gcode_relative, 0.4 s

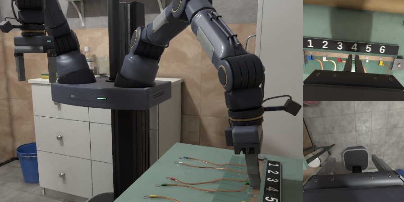R 445 13 201, 0 0 -100, 0 -100 0, 110. L 495 639 20, 0 18 -98, 100 0 0, 9. Camera 1097 669 295, -90 -39 -19, -40 92 -1

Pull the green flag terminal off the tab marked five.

T1 G91 G1 X0.3 Y-0.2 Z-0.3
T2 G91 G1 X-0.9 Y2.8 Z0.6 A0.4 B-0.2 C0.1 S23.8
